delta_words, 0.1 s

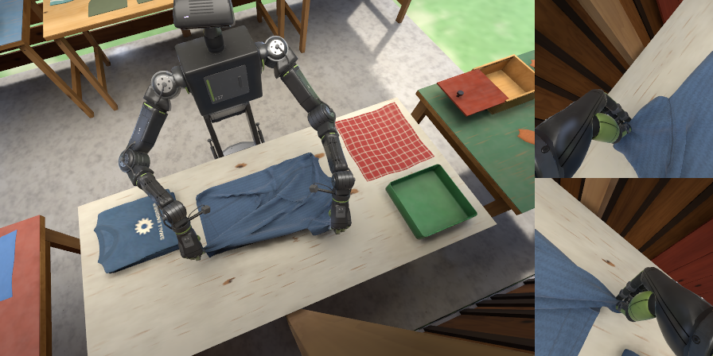R -304 1053 194, 0 100 0, 34 0 -94, 0, tips 15 38 124, 21 52 126, 3 51 125, -12 47 122, -28 49 109. L 216 1058 285, 0 100 -6, 2 6 100, 0, tips 14 -38 124, 21 -52 126, 3 -51 125, -12 -47 122, -28 -49 109. Base. Camera 1138, -4 90 43, 100 4 0

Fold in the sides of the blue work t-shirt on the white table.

R right 3 down 6 near 12 tipaway 0t506538479i498477489m502490494r500501500l500501500 L right 2 down 7 near 6 cw 1t507461479i498523489m502511494r500500500l500500500
